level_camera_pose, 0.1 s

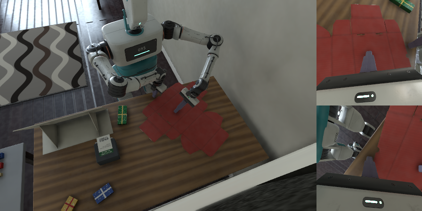R 6 1018 714, -10 99 9, 75 13 -64, 0. L 158 1023 591, -51 83 -24, -68 -22 70, 0. Base. Camera 1042, 3 85 52, 100 -3 0
R502755428490599509575513436000 L540756398449583476432478570000 B500500500

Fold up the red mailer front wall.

R503757429490599509571513431000 L540758399450584478432477570000
